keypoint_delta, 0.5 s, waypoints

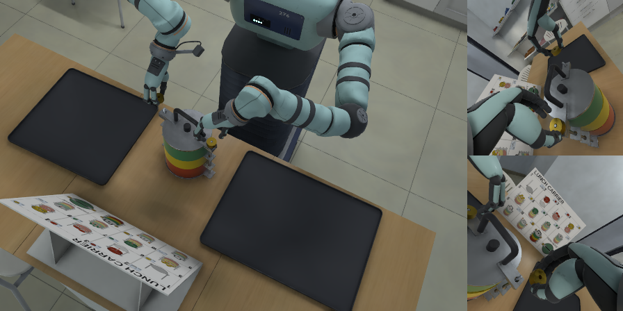R -126 897 678, 0 100 0, -50 0 -86, 20, tips 13 22 104, 21 54 106, 6 54 105. L 20 916 576, 0 100 0, 99 0 10, 32, tips 13 -17 105, 20 -61 105, 6 -62 106. Base. Camera 1125, 7 87 49, 100 -8 0

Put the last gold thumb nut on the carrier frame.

R515505491491500488507500513t502514497i498491497m500496498 L500500500504500501495500500t500500500i500500500m500500500 B500500500
